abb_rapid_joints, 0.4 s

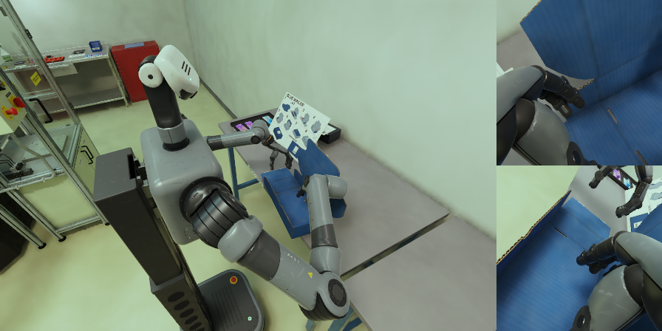R joints 32 47 -45 115 72 -64 -25, 484 -54 988, -2 0 -100, 17 99 -1, 96, tips 17 -13 122, 29 104 124, 6 107 125, -18 107 121. L joints 4 45 -18 121 47 -69 29, 508 194 1000, -16 -28 -95, -97 24 9, 69, tips 17 -4 124, 27 -90 125, 6 -90 125, -16 -90 121. Torso joints 792. Base. Camera 22 -527 1737, 30 70 -64, 90 -43 -5
T_ROB_R: MoveAbsJ [31.6,47.4,-45.4,114.7,71.6,-63.5,-24.7], vmax, fine, tool0;
T_ROB_R: g_MoveTo 96.0;
T_ROB_R: Set_thumb [16.8,-12.8,121.9];
T_ROB_R: Set_index [28.9,104.3,124.1];
T_ROB_R: Set_middle [5.6,106.9,124.8];
T_ROB_R: Set_ring [-18.0,107.1,121.1];
T_ROB_L: MoveAbsJ [4.5,44.5,-17.6,121.3,47.3,-68.6,28.7], vmax, fine, tool0;
T_ROB_L: g_MoveTo 69.4;
T_ROB_L: Set_thumb [16.6,-3.9,123.9];
T_ROB_L: Set_index [27.5,-89.7,124.8];
T_ROB_L: Set_middle [5.6,-89.9,124.6];
T_ROB_L: Set_ring [-16.5,-90.2,121.1];
Set_torso [792.0];
Set_base [0.0,0.0,0.0];

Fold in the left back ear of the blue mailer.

T_ROB_R: MoveAbsJ [30.1,41.2,-51.0,104.3,67.5,-56.9,-31.6], vmax, fine, tool0;
T_ROB_R: g_MoveTo 95.7;
T_ROB_R: Set_thumb [16.7,-12.9,122.2];
T_ROB_R: Set_index [28.6,105.6,123.9];
T_ROB_R: Set_ring [-17.9,107.1,121.2];
T_ROB_L: MoveAbsJ [4.4,44.5,-17.6,121.3,47.4,-68.6,28.6], vmax, fine, tool0;
T_ROB_L: g_MoveTo 69.7;
T_ROB_L: Set_thumb [16.8,-3.9,124.0];
T_ROB_L: Set_index [27.4,-90.0,124.9];
T_ROB_L: Set_middle [5.6,-90.0,124.6];
T_ROB_L: Set_ring [-16.6,-90.0,121.1];
Set_base [0.1,0.0,0.0];
